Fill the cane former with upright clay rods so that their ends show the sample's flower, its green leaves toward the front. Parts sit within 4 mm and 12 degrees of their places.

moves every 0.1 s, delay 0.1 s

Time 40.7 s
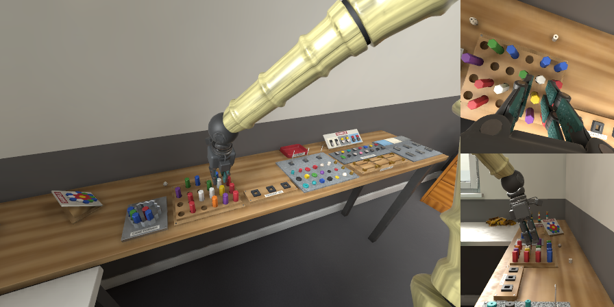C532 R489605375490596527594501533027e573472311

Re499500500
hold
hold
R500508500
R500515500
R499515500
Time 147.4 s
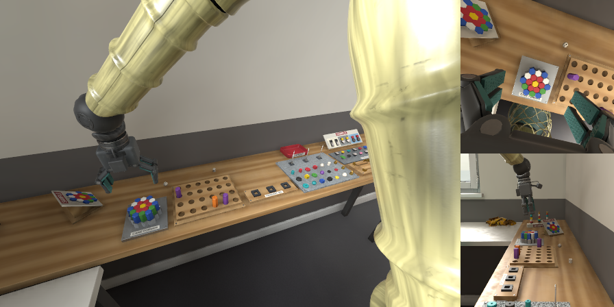C532 R427589348495599514595500533112e526468302

hold
hold
hold
hold
hold
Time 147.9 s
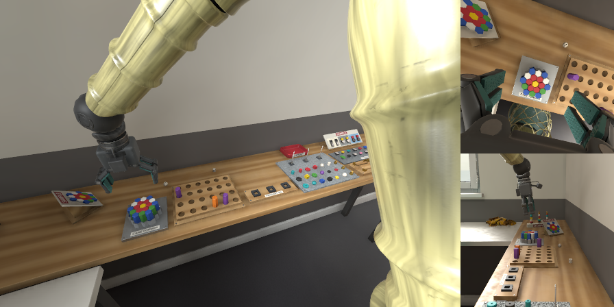C532 R427589348495599514595500533112e526469302

done
